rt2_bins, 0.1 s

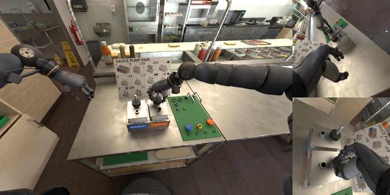R 514 -38 167, 0 0 -100, 36 93 0, 42, tips 14 18 124, 24 75 125, 6 75 125, -9 40 59, -21 39 54. L 441 321 232, -1 0 -100, -10 100 0, 44, tips 15 -17 124, 23 -76 126, 6 -77 125, -10 -40 66, -21 -39 59. Base. Camera 132 4 562, 71 4 -71, 5 -100 0

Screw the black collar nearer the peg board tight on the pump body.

0 128 128 128 128 128 102 184 128 127 128 128 128 128 128 128 128 128 129 127 128 128 128 128 128 128 128 128 128 138 128 128 128 128 128 128 128 128 128 128 128 128 128 128 128 128 128 128
